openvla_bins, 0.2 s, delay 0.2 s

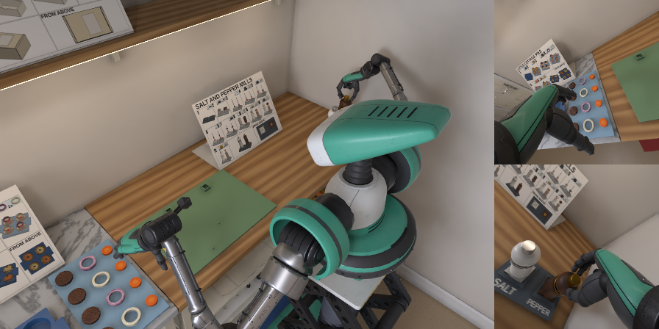R 460 -313 1671, -1 76 65, -84 -35 41, 34, tips 15 22 125, 24 71 125, 6 71 125, -10 40 66, -21 39 59. L -264 241 943, 0 76 65, 88 31 -36, 96, tips 15 12 123, 21 -106 124, 4 -106 125, -13 -107 122, -28 -104 102. Base. Camera 1037, 0 -76 -65

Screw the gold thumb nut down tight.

128 128 128 128 128 128 91 128 128 128 128 128 128 128 128 128 128 128 128 128 128 128 128 128 128 128 128 128 255 128 128 128 128 128 128 128 128 128 128 128 128 128 128 128 128 128 128
